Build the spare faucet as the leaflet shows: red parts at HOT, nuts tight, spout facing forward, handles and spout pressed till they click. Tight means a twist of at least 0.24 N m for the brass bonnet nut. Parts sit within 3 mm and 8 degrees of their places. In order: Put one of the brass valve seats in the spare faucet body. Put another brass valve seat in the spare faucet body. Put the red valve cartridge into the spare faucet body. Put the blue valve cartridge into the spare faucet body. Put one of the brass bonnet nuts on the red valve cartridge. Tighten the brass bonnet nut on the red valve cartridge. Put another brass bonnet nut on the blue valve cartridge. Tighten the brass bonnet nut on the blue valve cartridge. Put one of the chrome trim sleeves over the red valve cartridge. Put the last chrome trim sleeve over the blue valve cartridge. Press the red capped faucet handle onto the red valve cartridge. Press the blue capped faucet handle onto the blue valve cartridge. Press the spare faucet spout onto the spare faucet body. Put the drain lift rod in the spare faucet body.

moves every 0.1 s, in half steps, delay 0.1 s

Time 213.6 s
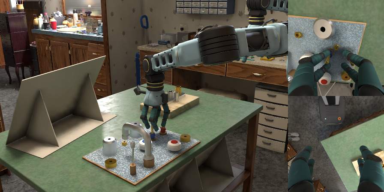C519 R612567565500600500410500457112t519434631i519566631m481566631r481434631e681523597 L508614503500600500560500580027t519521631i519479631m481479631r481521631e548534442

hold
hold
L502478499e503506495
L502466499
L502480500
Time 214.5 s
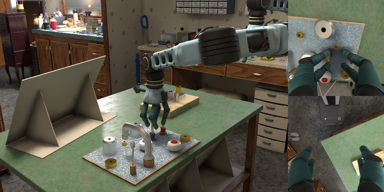C519 R612567565500600500410500457112t519434631i519566631m481566631r481434631e681523597 L508612503500600500560500580027t519521631i519479631m481479631r481521631e548534442

hold
hold
hold
hold
L499472498500498500500
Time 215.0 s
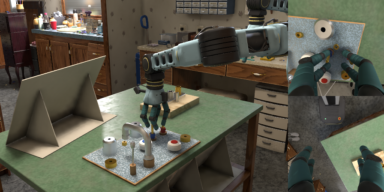C519 R612567565500600500410500457112t519434631i519566631m481566631r481434631e681523597 L508613503500600500560500580027t519521631i519479631m481479631r481521631e548534442

L492446492500494500500
L463440474500476500500
L433458455500458500500
L406494438500442500500
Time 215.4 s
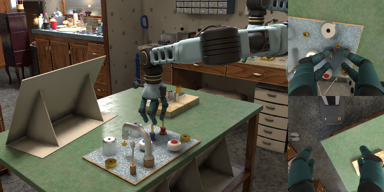C519 R612567565500600500410500457112t519434631i519566631m481566631r481434631e681523597 L504605501500600500554500584027t519521631i519479631m481479631r481521631e549534441

L397528433500438500500
L415556444500448502500
L444568461500464502500
L472558479499480504500
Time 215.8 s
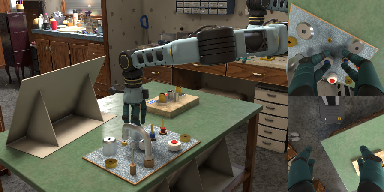C519 R612567565500600500410500457112t519434631i519566631m481566631r481434631e681523597 L488610491501600501523499597027t519521631i519479631m481479631r481521631e545535446

L490540489
L499520496
L502508499
hold
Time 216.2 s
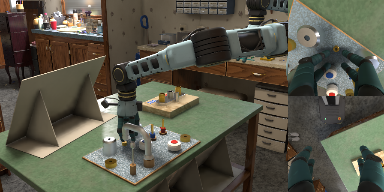C519 R612567565500600500410500457112t519434631i519566631m481566631r481434631e681523597 L485617489500600500517500599027t519521631i519479631m481479631r481521631e544536447

hold
hold
hold
L502512499
L502524499
